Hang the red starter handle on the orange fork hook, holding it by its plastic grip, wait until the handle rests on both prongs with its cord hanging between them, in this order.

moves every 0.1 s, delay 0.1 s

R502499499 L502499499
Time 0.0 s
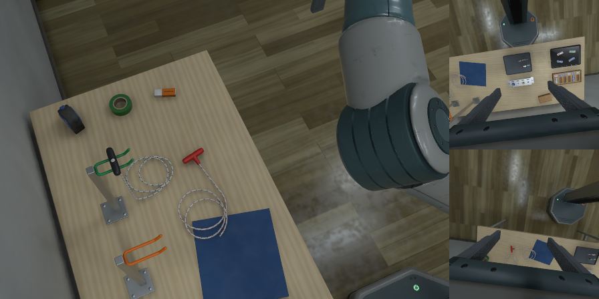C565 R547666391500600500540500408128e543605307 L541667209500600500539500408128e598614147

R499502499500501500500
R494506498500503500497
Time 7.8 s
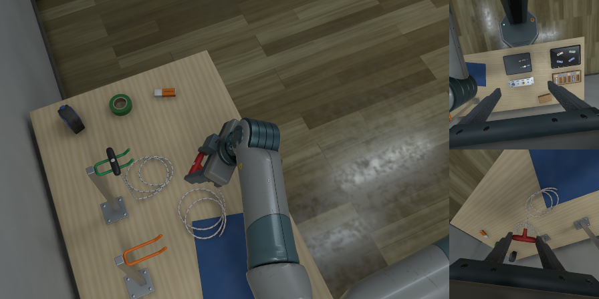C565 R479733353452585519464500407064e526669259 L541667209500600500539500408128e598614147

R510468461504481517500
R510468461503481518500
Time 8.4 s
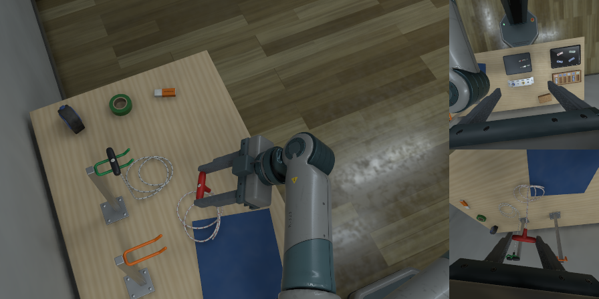C565 R482718334426567504494500400064e533666248 L541667208500600500539500408128e598614147

R503472460499481518500e503480502
R500474461497481518500e501466507
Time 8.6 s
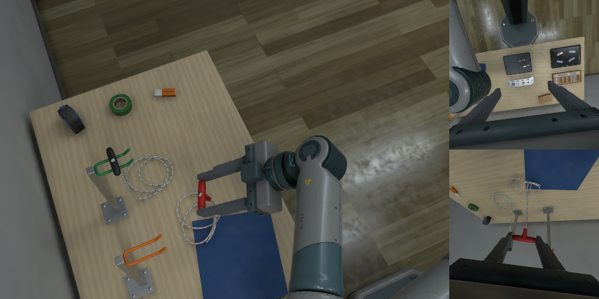C565 R483714328419559497504501400064e534665247 L541667208500600500539500408128e598614147

R496477461496481517500e500457514
R491480462496481517500e499454519
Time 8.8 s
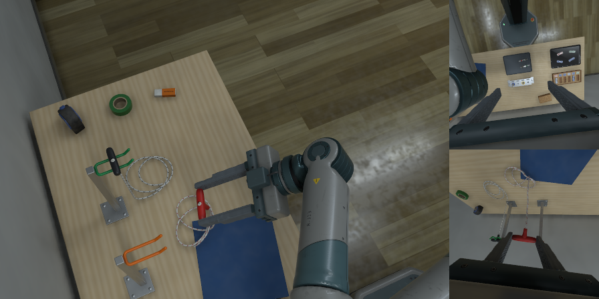C565 R483711323416553490512501401064e534660247 L541667208500600500539500408128e598614147

R484485464496482516500e497457525
R478491468495483514500e494464527
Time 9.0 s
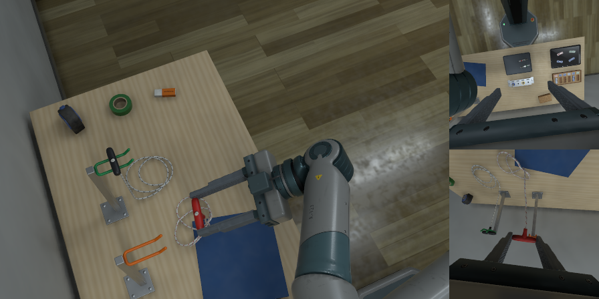C565 R481708317413545480522500402064e534653250 L541667209500600500539500408128e598614147

R477495475496487511500e494474526
R480498483497491508500e494485520
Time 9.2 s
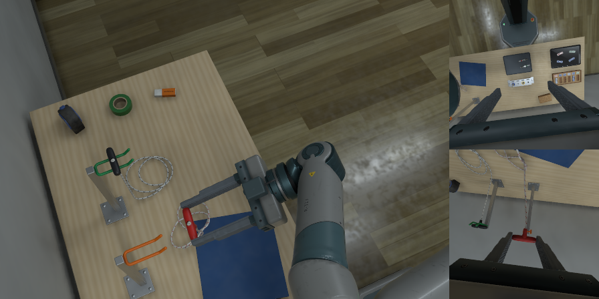C565 R477706311412535469533500406064e534647254 L541667208500600500539500408128e598614147

R487499490498495505500e496492512
hold
